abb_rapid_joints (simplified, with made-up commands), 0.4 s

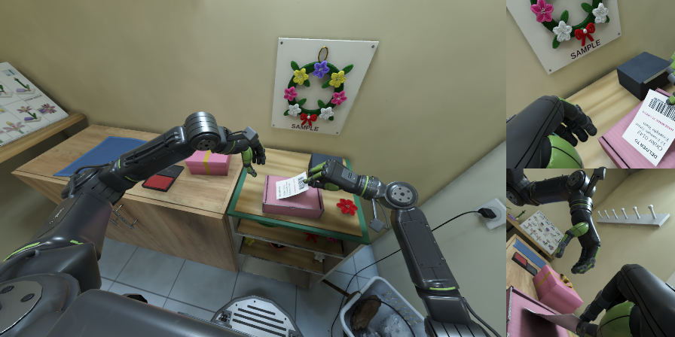R joints 24 29 -16 103 102 -58 -63, 480 -70 939, 29 68 -67, 10 67 73, 0, tips 16 36 125, 18 47 124, 6 45 63, -10 43 56, -22 42 51. L joints 61 45 -52 121 58 -76 59, 472 89 973, -3 -34 -94, -98 21 -5, 40, tips 15 -19 124, 21 -74 125, 4 -75 125, -13 -75 121, -28 -77 109. Torso joints 375. Base. Camera 101 18 1346, 69 16 -71, 22 -97 0
T_ROB_R: MoveAbsJ [23.6,29.1,-15.9,102.6,101.8,-57.9,-62.8], v10, fine, tool0;
T_ROB_R: g_MoveTo 0.0;
T_ROB_R: Set_thumb [15.5,36.0,124.6];
T_ROB_R: Set_index [17.6,46.5,124.0];
T_ROB_R: Set_middle [6.3,44.6,63.0];
T_ROB_R: Set_ring [-10.5,43.2,55.7];
T_ROB_R: Set_little [-21.9,41.9,51.1];
T_ROB_L: MoveAbsJ [61.2,44.7,-51.9,120.6,57.9,-76.0,59.0], v10, fine, tool0;
T_ROB_L: g_MoveTo 40.1;
T_ROB_L: Set_thumb [15.0,-19.2,124.4];
T_ROB_L: Set_index [20.6,-74.1,125.0];
T_ROB_L: Set_middle [3.7,-74.5,125.3];
T_ROB_L: Set_ring [-12.9,-74.8,121.3];
T_ROB_L: Set_little [-27.6,-77.0,108.9];
Set_torso [374.7];
Set_base [0.0,0.0,0.0];

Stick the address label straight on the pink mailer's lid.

T_ROB_R: MoveAbsJ [23.8,29.0,-16.1,102.5,101.6,-57.9,-62.8], v10, fine, tool0;
T_ROB_R: Set_thumb [17.5,45.8,121.7];
T_ROB_R: Set_index [18.0,41.9,122.5];
T_ROB_R: Set_middle [6.3,44.2,63.3];
T_ROB_R: Set_ring [-10.7,43.4,55.2];
T_ROB_R: Set_little [-21.2,41.1,51.8];
T_ROB_L: g_MoveTo 40.3;
T_ROB_L: Set_thumb [15.2,-19.4,124.4];
T_ROB_L: Set_middle [3.8,-74.5,125.3];
T_ROB_L: Set_ring [-13.0,-74.1,121.3];
T_ROB_L: Set_little [-27.7,-77.1,108.9];
Set_base [-0.1,0.0,0.0];
